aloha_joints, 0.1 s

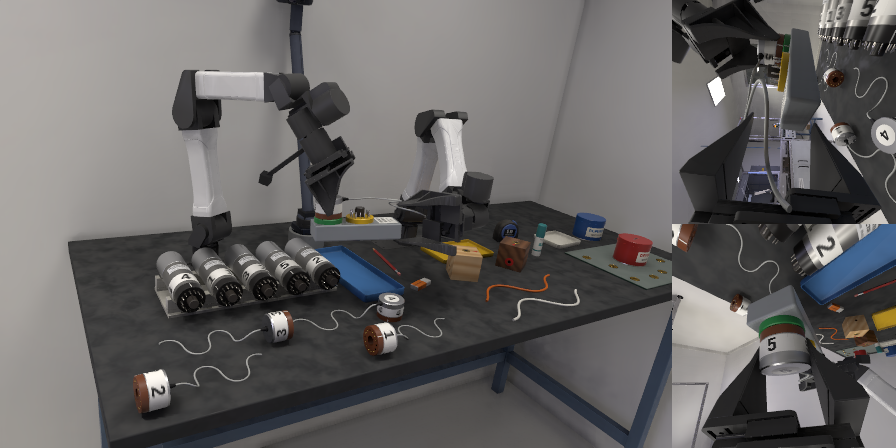R joints 31 -11 96 61 79 -24, 323 -127 224, 39 45 -81, -83 55 -9, 54. L joints 17 15 126 -49 24 80, 383 18 200, 12 -99 -1, 16 3 -99, 75. Camera 1195 -638 541, -81 49 -33, 49 87 10
[0.301, 0.254, 2.198, -0.860, 0.419, 1.393, 1.00, 0.536, -0.193, 1.668, 1.057, 1.382, -0.416, 0.72]

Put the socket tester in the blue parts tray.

[0.207, 0.243, 2.201, -0.860, 0.373, 1.401, 1.00, 0.591, -0.226, 1.710, 1.027, 1.473, -0.278, 0.59]
